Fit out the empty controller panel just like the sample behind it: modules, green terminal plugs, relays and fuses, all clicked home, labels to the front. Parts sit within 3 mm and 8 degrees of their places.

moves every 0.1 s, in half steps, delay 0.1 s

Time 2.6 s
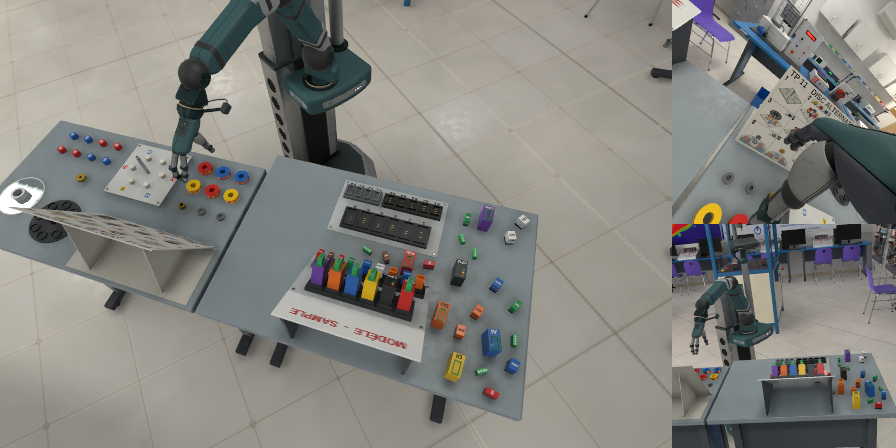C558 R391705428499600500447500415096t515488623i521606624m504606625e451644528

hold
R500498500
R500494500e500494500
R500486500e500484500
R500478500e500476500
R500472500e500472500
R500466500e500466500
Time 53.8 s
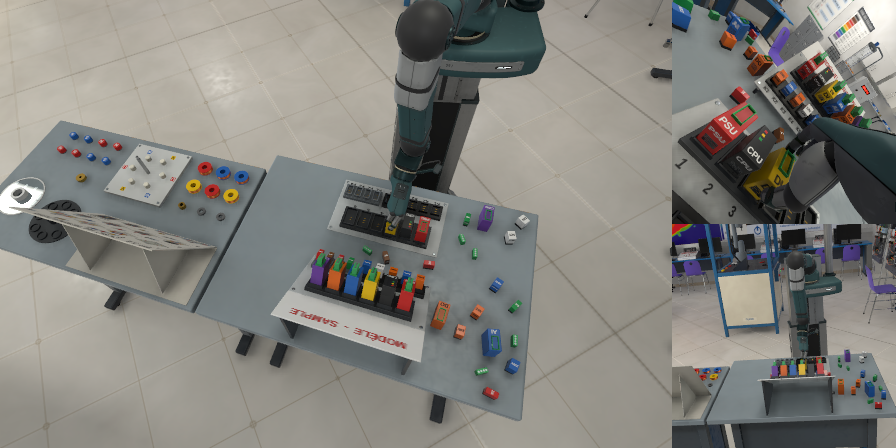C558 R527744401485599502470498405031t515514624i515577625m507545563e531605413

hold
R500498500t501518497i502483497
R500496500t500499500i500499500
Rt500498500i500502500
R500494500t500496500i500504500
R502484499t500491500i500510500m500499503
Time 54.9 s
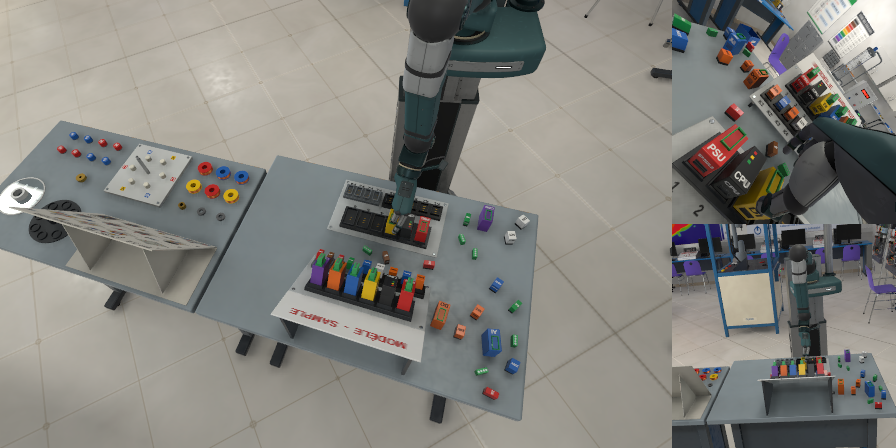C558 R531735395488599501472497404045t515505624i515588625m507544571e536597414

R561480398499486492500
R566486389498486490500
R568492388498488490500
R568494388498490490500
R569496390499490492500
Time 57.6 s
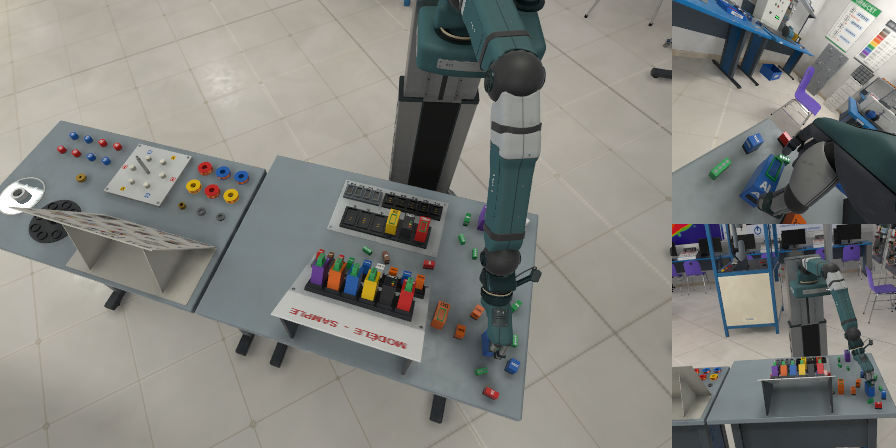C558 R581742313512599498487500401040t515509624i515584625m506543574e573624400

R502518499t500504500i500495500
R500512500t500504500i500495500
Rt500504500i500499500
Rt500502500i500497500m500500499
R500504500t501504500i501495500m500500497
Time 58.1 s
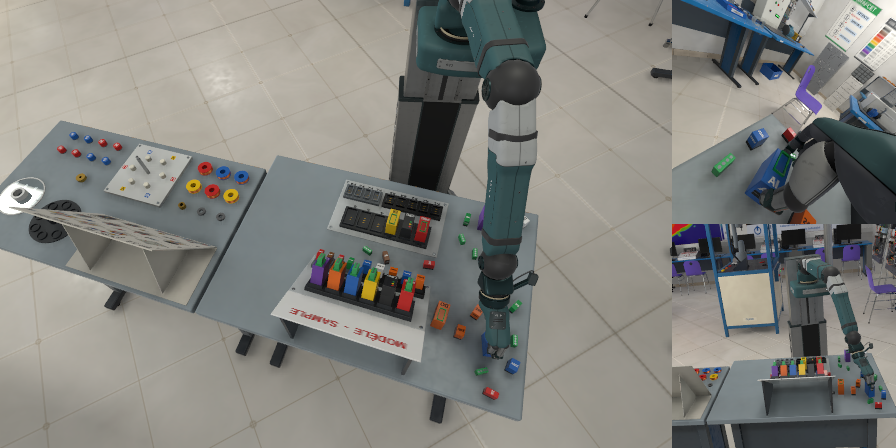C558 R581746313512599498487500401033t515513624i515579625m506543574e573628400

R500504500501498502500
R503504501500484511500t500506499i500494499m500500497
R504504500501470522500i500494499m500500497
R505506502501464526500m500500497
R505506502499462527500m500500497
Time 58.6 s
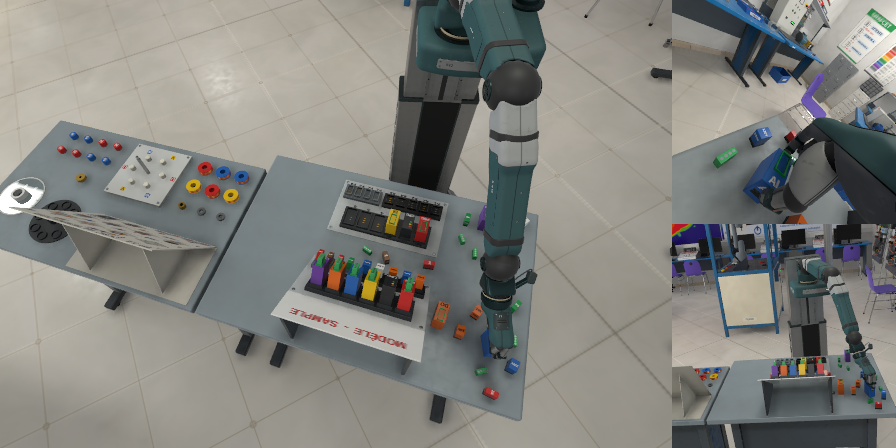C558 R581747313502600500501500400032t516513624i515578625m507543570e574628400

R505506502497462528500
R505506502495462527500
R506506504493462527500m500501499
R504506505493464527500
R504506505493470523500
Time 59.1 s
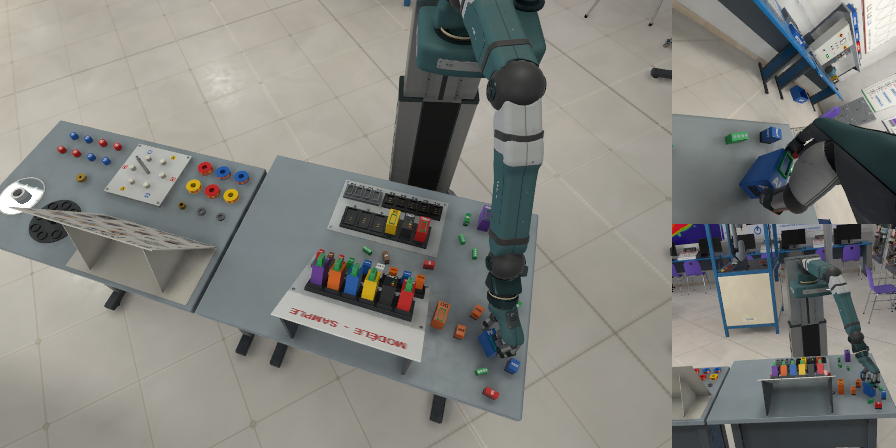C558 R582747313478597491535499406033t515513624i514578625m507544567e576628400

R503506503494478516500
R502506504497488508500
R501504502499496503500
R501504502
hold
R501502502t500508500i502492500
R499488503t500514499i502486498
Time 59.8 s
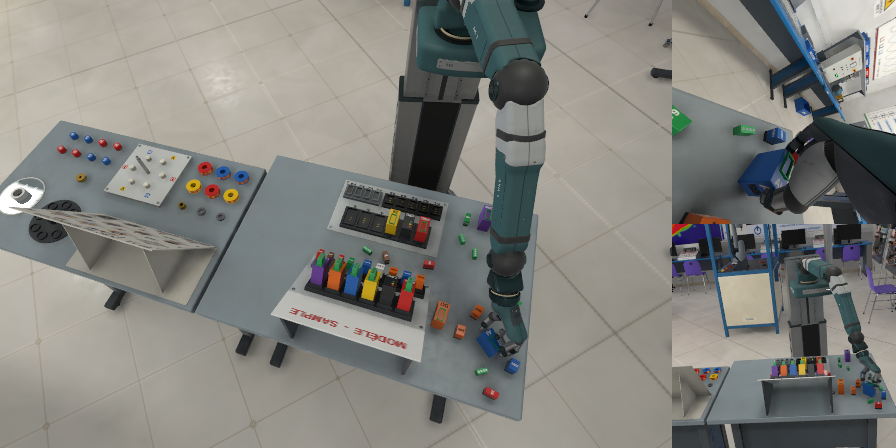C558 R582747313470594484547500412033t515513624i514578625m507544567e577628401

R497472503t501522497i503479496m500500499
R495448504i502478496m500500497
R491430515500502500500t501523496i502478495
R483414536502504499500m500501498
R474408558502506499500m500501499
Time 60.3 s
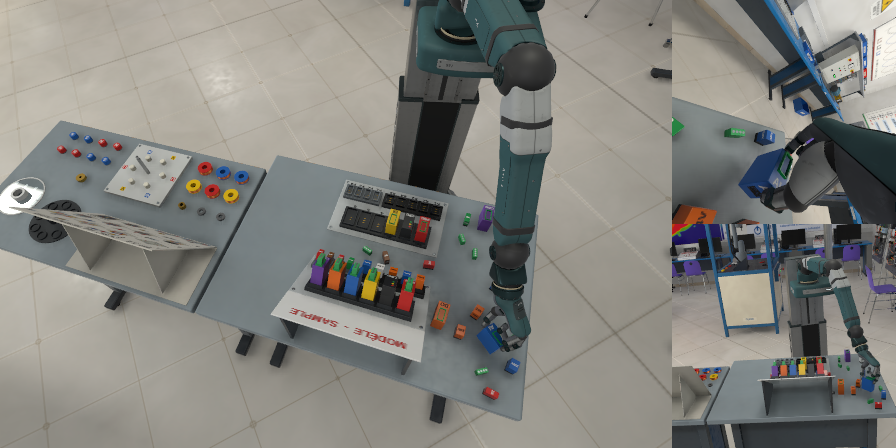C558 R581738315470594484546500411032t515514624i515577625m507544564e576617401

R460418582501510497500
R449434600503512497500
R441452612503514497500
R436464615503516497500
R431476615503518497500
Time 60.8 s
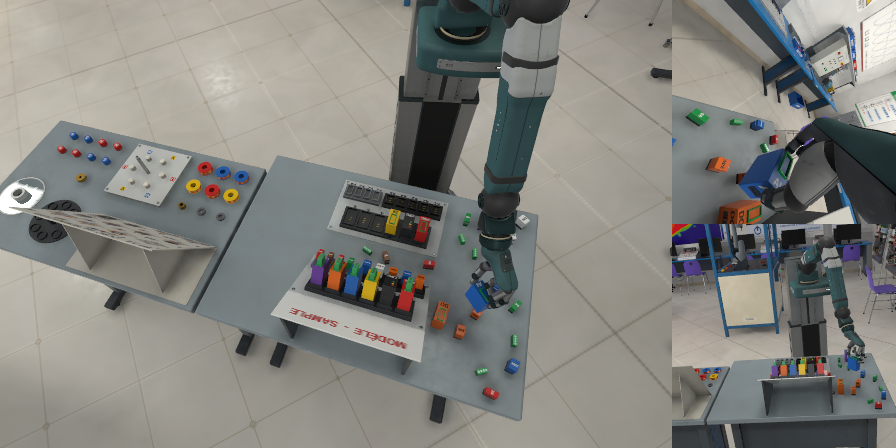C558 R571718337471595487538499408032t514514624i515577625m507545563e571589409

R426482617503520497500
R423490616503522497500
R420494613503524497500
R417498612503528497500
R414502611503530497500
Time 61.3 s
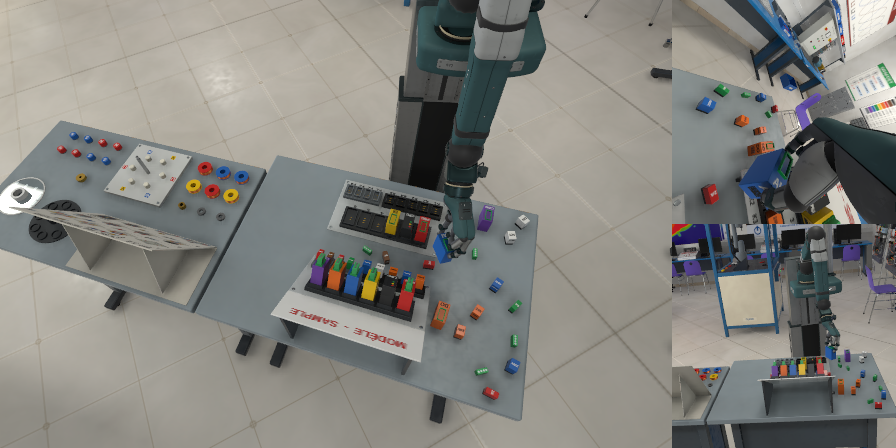C558 R552714367472596493520499402032t514514624i515577625m507545563e560577417

R409508609501532497500
R407514606501536497500
R405528600501538497500t503523496m500500499
R404542589501538497500
R417560568501534497500
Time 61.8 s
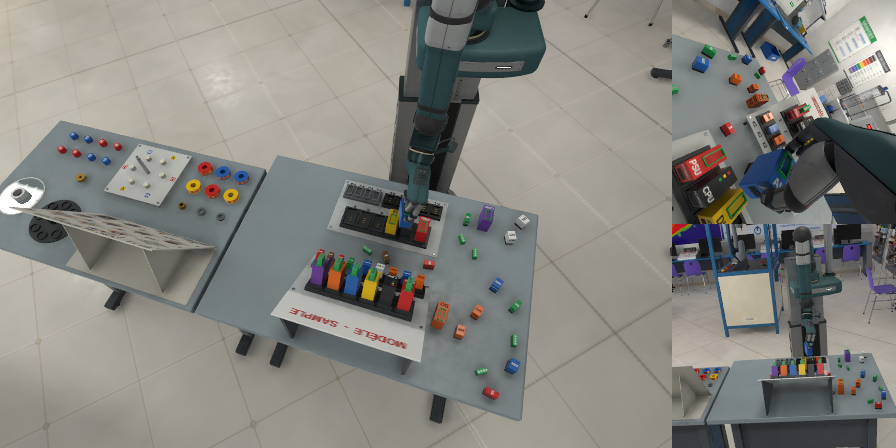C558 R531717394475597502490499400032t514514624i515577625m507545563e543577422

R434574543501526497500
R458576523502516499500
R478566510
R491548504500502500500
R496532502
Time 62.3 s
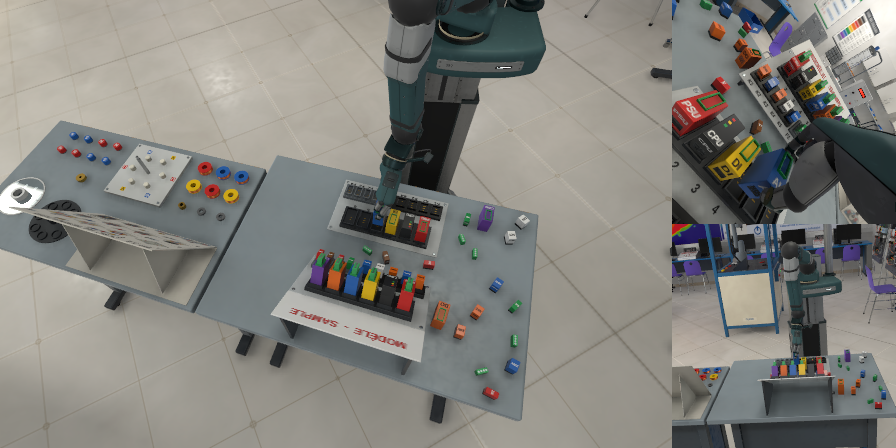C558 R517734404478597507471500404032t515514624i515576625m507545562e527595420

R498520501
R498510501
hold
hold
R500500500
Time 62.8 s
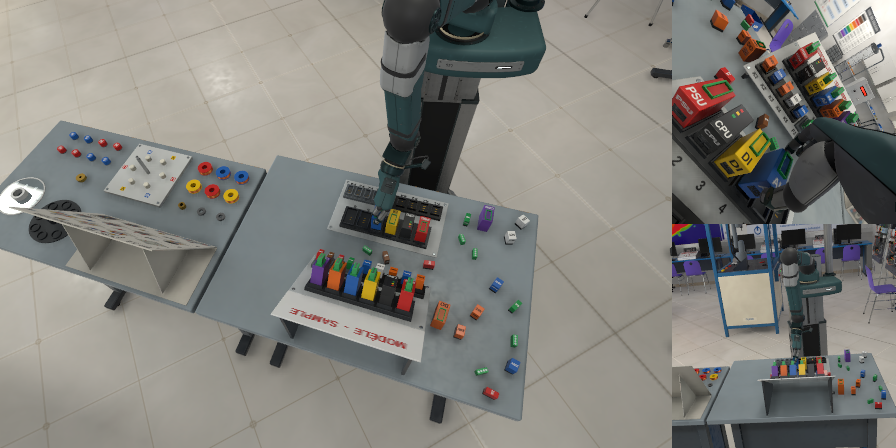C558 R516739404478597507471500404032t515514624i515576625m507545562e525600418

R500500500500500500500
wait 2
R500500500
R501502502498500501500
R501504502
R500504500
R500506500
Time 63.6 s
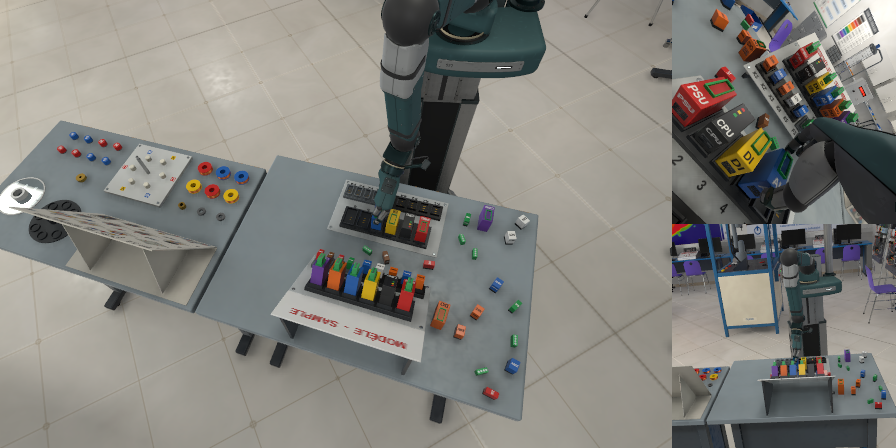C558 R517740405478597506471499404032t515514624i515576625m507545562e525601418

R502506499
R500504500
hold
R500502500
hold
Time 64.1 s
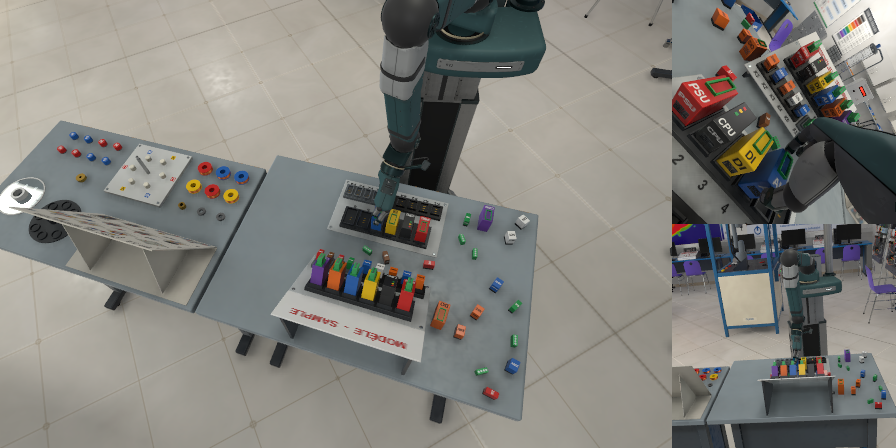C558 R517741405478597506471499404032t515513624i515576625m507545562e525602418

R502504499t502527495i503475494
R502512499t502533492i504469491
R502522499t502534492i504468491
R502530499t503535491
R504536498i505468490
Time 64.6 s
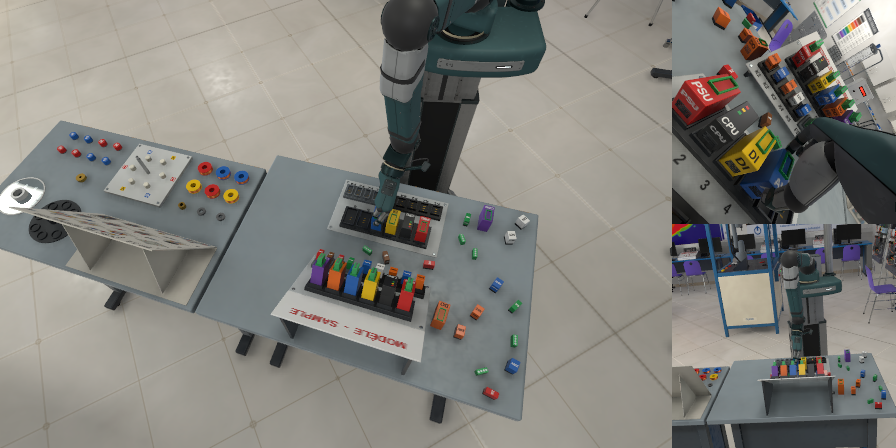C558 R517742405478597506471499404031t513514624i514576625m507545562e525603417

R504532498
R502522499
R501510497
R501498497
R502498499
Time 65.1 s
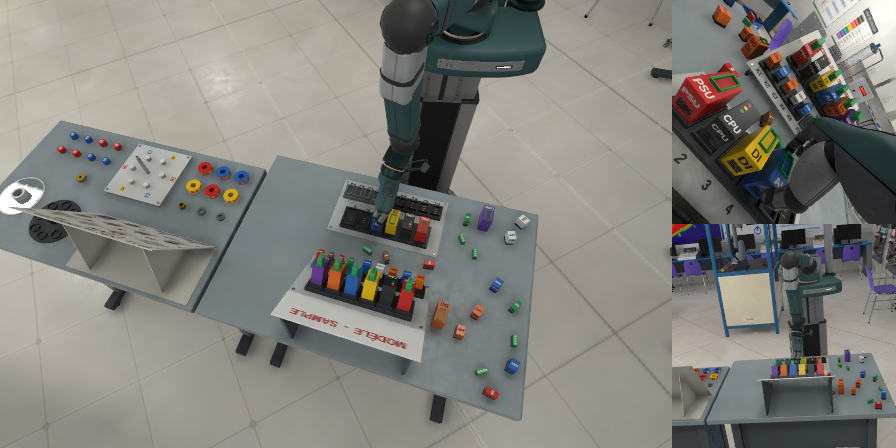C558 R517743405478597506470499404031t514514624i515576625m507545562e525605417

R502500499
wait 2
R502498499t501518497i501483497
Rt500501500i500500501
R502496499t500498500i500502500
R502494499t500496500i500504500
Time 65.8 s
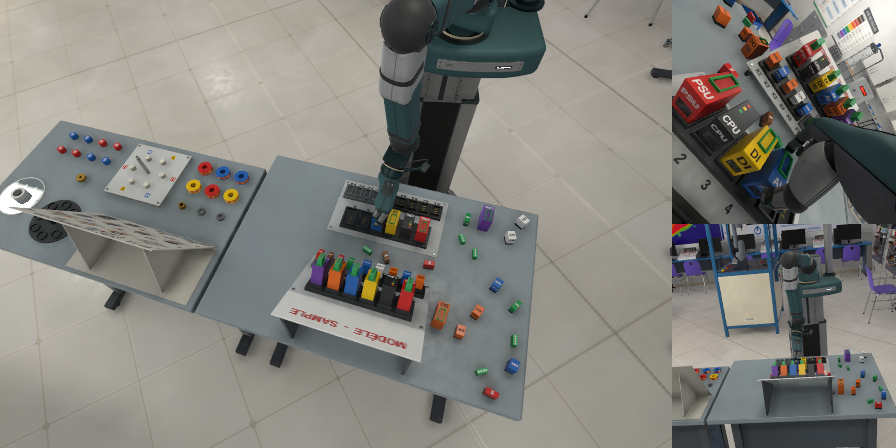C558 R517743405478597506471499404033t515513624i515577625m507545562e525604417

R500486500t500491500i500509500m500499503
R502472499i500510500m500499506
R512456497498502496500t500496500i500505500
R525444491497502493500t501500500m500500506
R543446465494502487500t500502500m500500506
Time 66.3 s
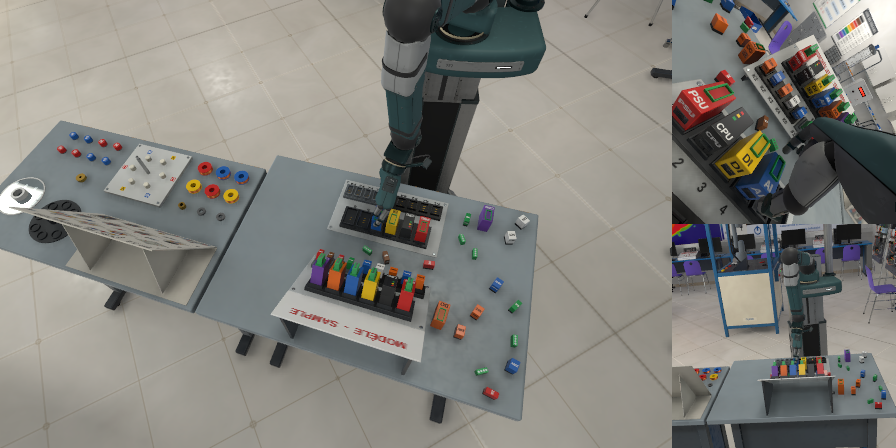C558 R518737404479598506470499404046t515504624i515588625m507544568e526598418

R559458436493500484500
R565474411493496484500t500501500m500500503
R565486396493494484500
R561492387495496485500
R557498384495498485500
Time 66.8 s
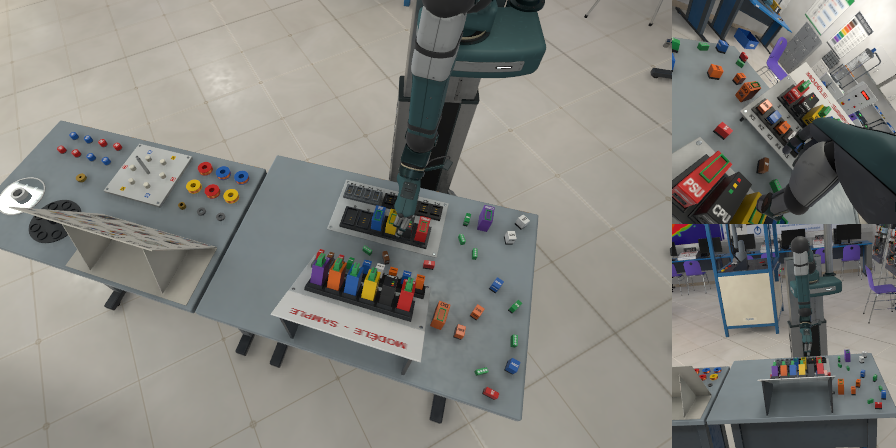C558 R532728387491600500472497404044t515506624i515587625m507544574e541587415

R552502382496500486500
R548506379496500486500
R543508377496502486500
R538514380498504486500
R530520392499506487500
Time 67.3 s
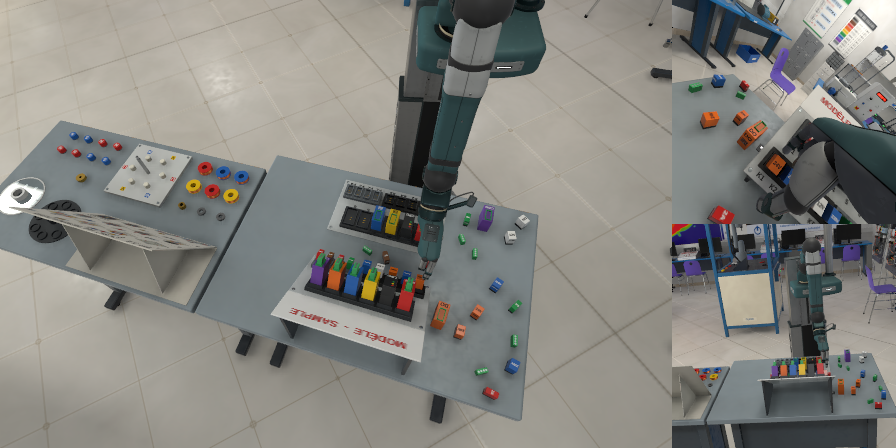C558 R546729355504600497472498404044t515506624i515587625m507544574e553592409

R521526407497508488500
R514532430496508491500
R508536450498506495500
R503534472
R501526487
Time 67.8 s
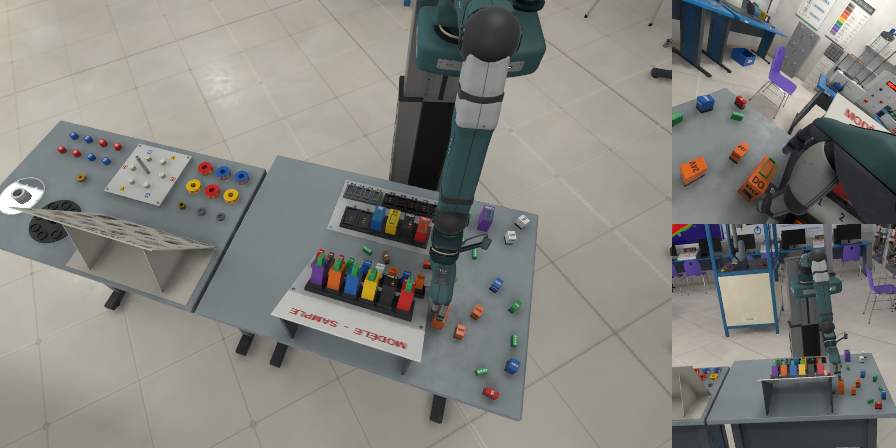C558 R551736333513599496466501406044t515506624i515587625m507544574e557606404

R500516496498500501500
R501508497
R501506502
hold
hold
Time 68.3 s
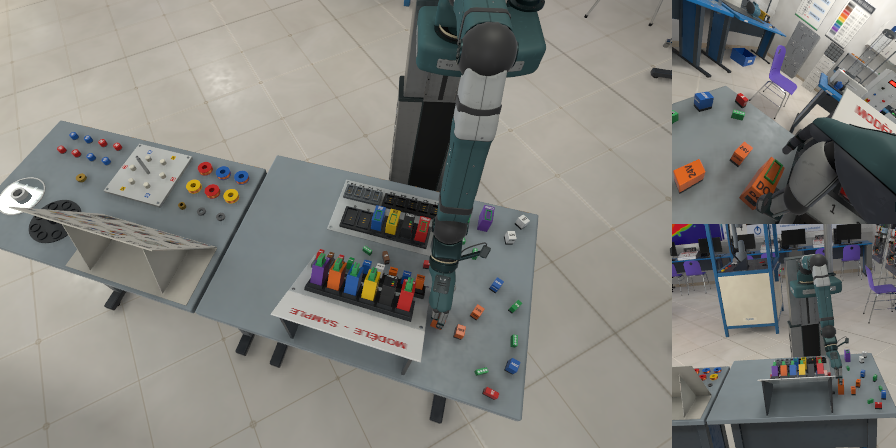C558 R552740331514599495466500406044t515506624i515587625m507544574e557611403

hold
hold
R500510500499502498500t500505500i500495500
R498522501499504498500
R500528500t500505500i500495500
R500526500t500504500i500495500
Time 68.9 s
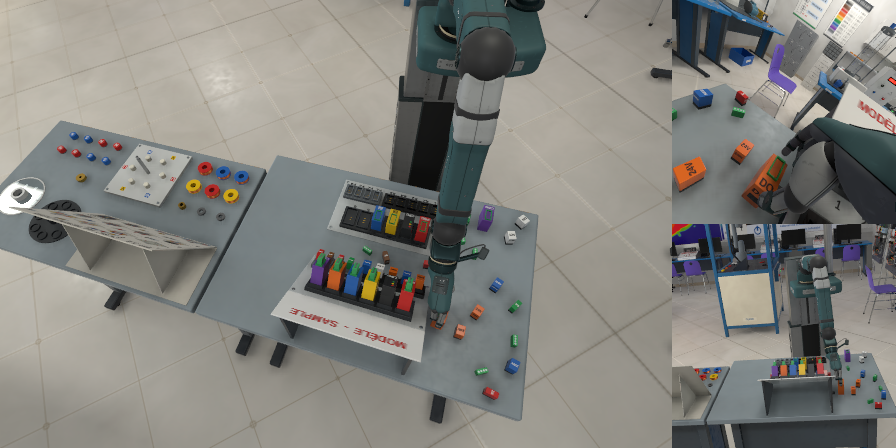C558 R552743331515599495464500407038t515510624i515583625m507544574e557613402

R502518499t500504500i500495500
R500510500i500495500
Rt500500501i500499500
R500502500500500500500t500504500i500496500m500500499
R500504500t500505500m500500497
R500506500501498502500t500506499i500495499
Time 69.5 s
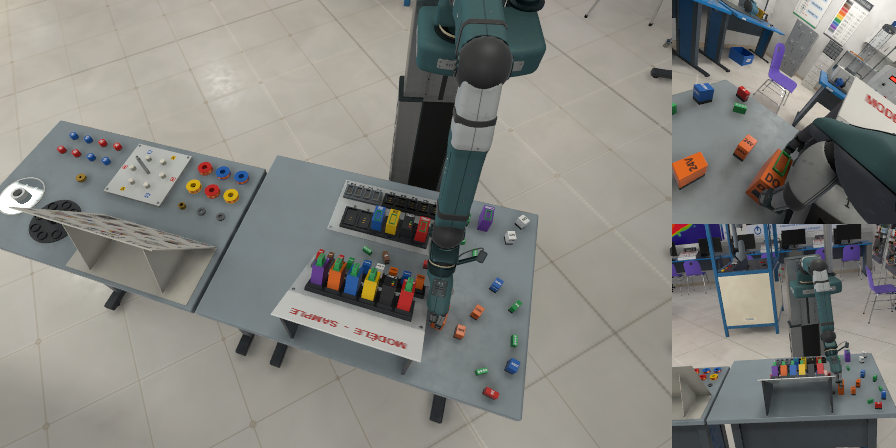C558 R552746331515599495464500407034t515512625i515579626m507544574e557616402

R502504499503484512500t500506499i500494499m500500497
R504504498505468522500m500500497
R505504498506460528500m500500497
R506504499506458528500m500500497
R507506501504458529500
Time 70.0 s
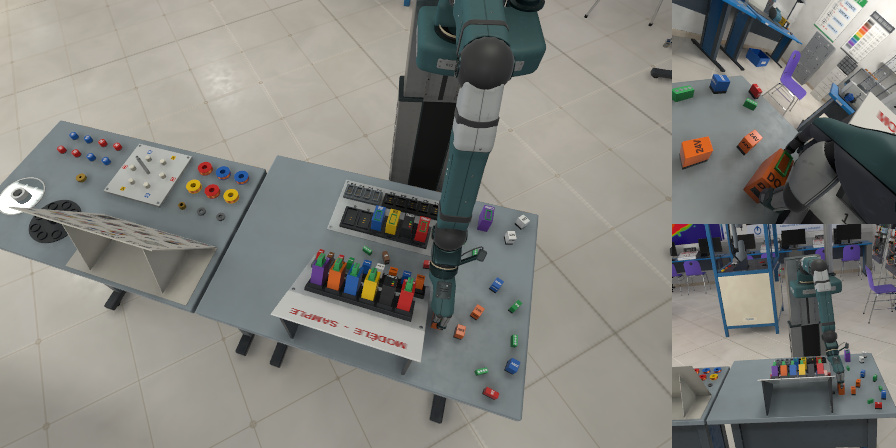C558 R552747331502600499483499402033t516513624i515578625m507544569e558617402

R507506501501458530500
R505506502498460529500
R506506504496460530500
R506506504494460531500
R506508504493462532500
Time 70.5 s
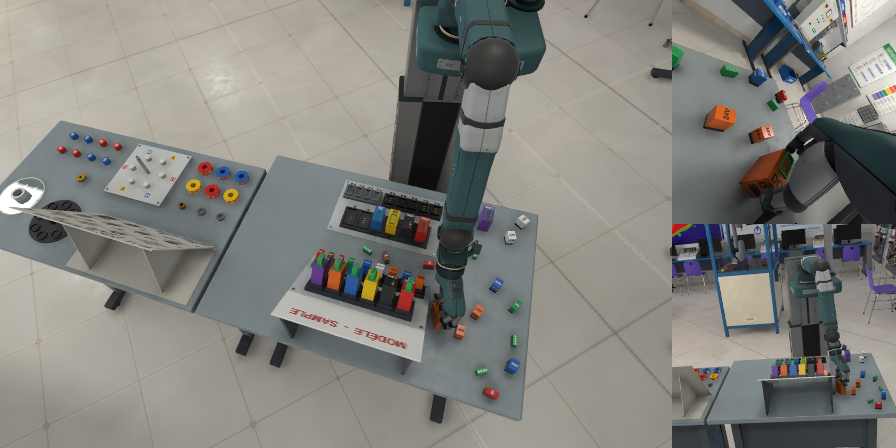C558 R552747331473596493523499403033t515513624i514578625m507544567e561617401

R504508505492470526500
R504506505493478519500
R502506504496488511500
hold
R500504500
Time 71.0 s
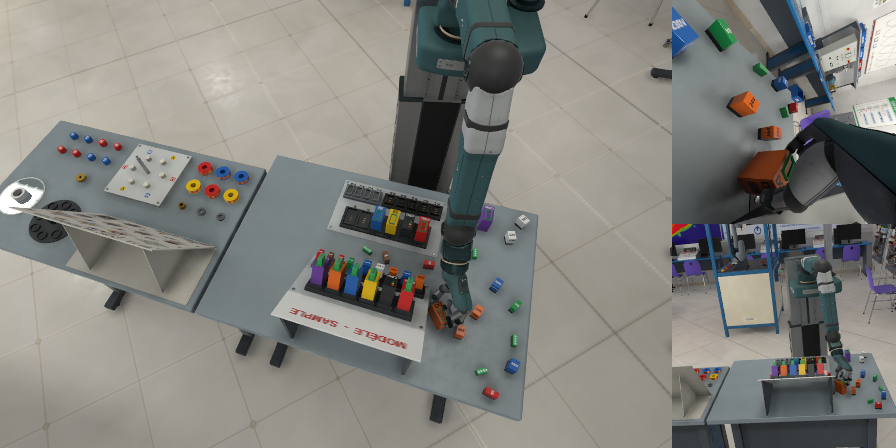C558 R553747331460590481542500409033t515513624i514578625m507544567e562618401

hold
R500500500t499508500i502492500
R500488500t500514498i503486498m500500499
R498472501t501522497i503479496m500500498
R498448501i502479496m500501497
R496426502t501523496i501478495
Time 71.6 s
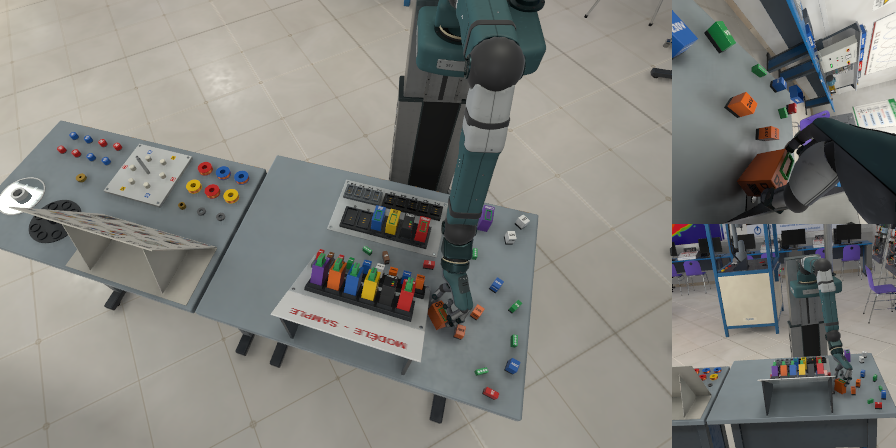C558 R553745331459589481542500409032t514514624i516577625m507544566e562615401

R492404506500502500500i501478496m500501498
R488386512502504499500
R480378524502506499500
R472378541501508497500
R460392567503512497500
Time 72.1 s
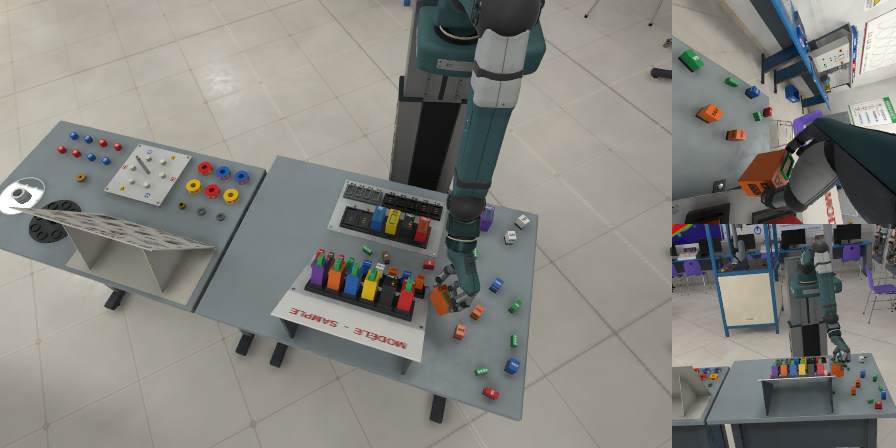C558 R550719334459590482540500408032t514514624i515577625m507545563e562592408

R449412587503516497500
R441440602503520497500
R434464611503522497500
R430488617503524497500
R428506618502528495500
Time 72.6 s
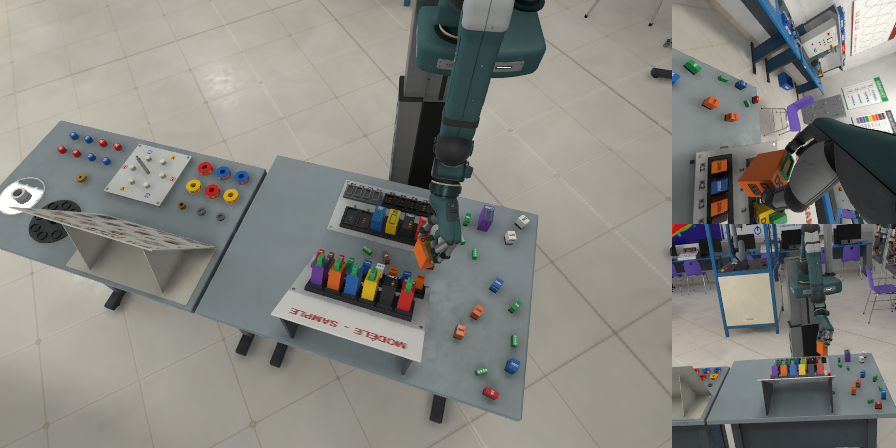C558 R538699357460591489526499403032t514514624i515577625m507545563e556569424

R428520618500530496500
R428532616501530497500
R429546614503530497500t503522496
R431556608503532497500
R435572600500532496500
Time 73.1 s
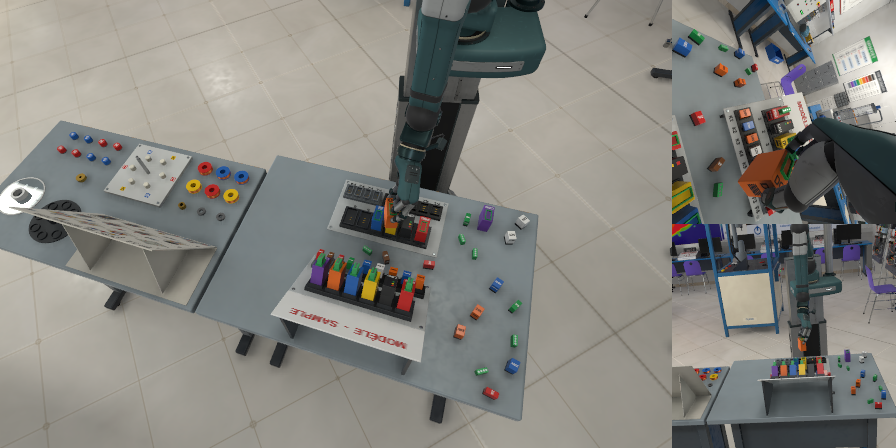C558 R521705387462593499500499400032t514514624i515577625m507545563e543568429

R441586588500530496500
R452596568501524497500
R465594544501518497500
R478584525499512498500
R488568512
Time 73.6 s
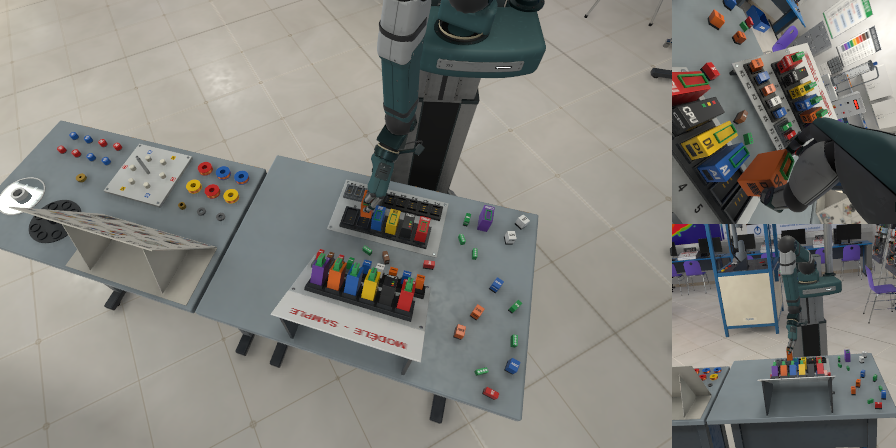C558 R508727406467594508477500403032t515514624i515577625m507545563e524588425

R494548505500502500500
R496532502
R497518499
R498510501
hold
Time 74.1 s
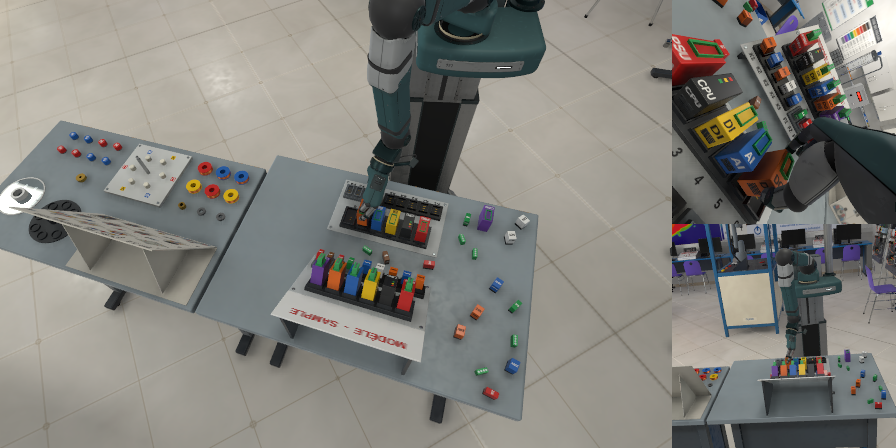C558 R507739408468594509474500403032t515514624i515577625m507545563e519601422

hold
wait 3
R503500501499498503500
R504502500
R503504501499498503500
R501504502
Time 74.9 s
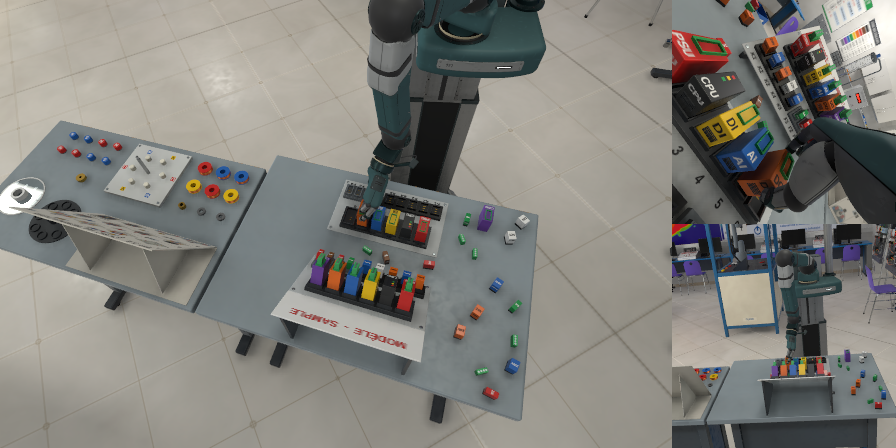C558 R507740408466594508475499403032t515514624i515577625m507545563e519602422

R500506500
R500506500
R500504500
hold
hold
